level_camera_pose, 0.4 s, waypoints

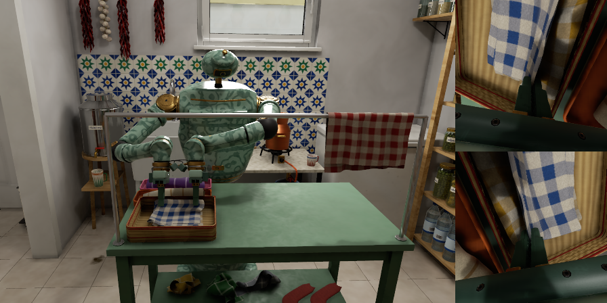R -240 544 1073, 2 94 -35, 5 -35 -93, 3. L -111 541 1078, 1 93 -36, -5 36 93, 3. Base. Camera 596, 0 30 95, 100 -2 0
R440636518502594465505465407003 L472635520501593464495536593003 B500500500

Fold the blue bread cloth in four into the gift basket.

R439637518500595469505469405004 L473637520503595470495531595004
